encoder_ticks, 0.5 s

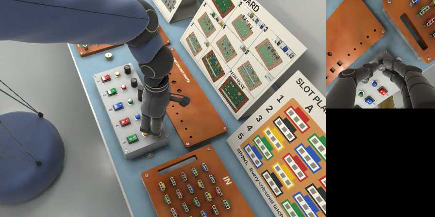R joints -17 130 -9 106 -51 28 -99, 600 -690 79, 0 0 -100, -78 -63 0, 10, tips 0 -17 177, 15 16 177, -15 16 177. Torso joints 566. Base. Camera 393 -1055 779, 30 48 -83, 85 -52 1
1855,3525,1948,3257,1472,2367,922,10,0,-17,177,15,16,177,-15,16,177,566,0,0,2048

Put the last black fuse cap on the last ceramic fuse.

1864,3457,2010,3248,1376,2337,1516,0,0,-9,174,15,11,176,-15,11,176,565,0,0,2048
